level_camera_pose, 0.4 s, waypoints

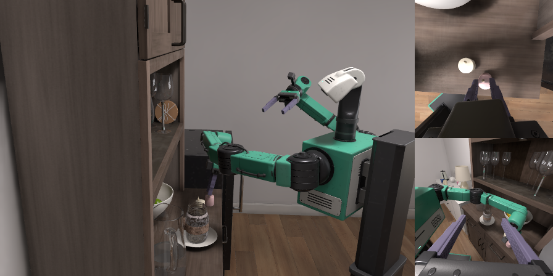R 273 276 1398, -62 35 -70, -73 7 68, 80. L 22 632 1397, -21 98 -2, -12 -1 99, 24. Camera 700, 1 27 96, 100 -2 0
R568569599438535430427507568080 L506658599479598498488499599024

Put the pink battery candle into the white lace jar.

L505658599486599498487500599024
